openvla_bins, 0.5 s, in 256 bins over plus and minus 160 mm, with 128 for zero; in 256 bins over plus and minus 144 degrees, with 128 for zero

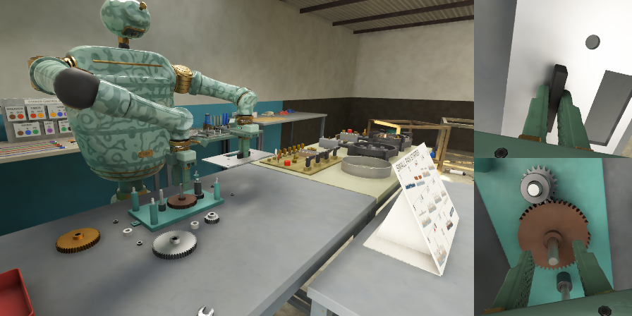R -185 88 871, -1 97 26, 72 19 -67, 42. L 27 -16 1036, -1 97 26, -72 -19 67, 11. Base. Camera 399, 1 -96 -26

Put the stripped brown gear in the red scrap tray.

128 139 131 128 128 128 98 128 128 128 128 128 128 1 128 128 128
